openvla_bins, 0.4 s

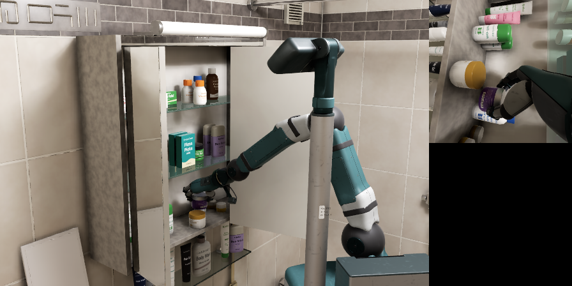R -55 202 1634, -9 55 83, -99 -11 -4, 50, tips 16 14 124, 21 78 125, 4 81 125. Camera 623, 0 -98 -21

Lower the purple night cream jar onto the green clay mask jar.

172 104 85 128 128 131 95 128 128 128 128 128 128 128 128 128
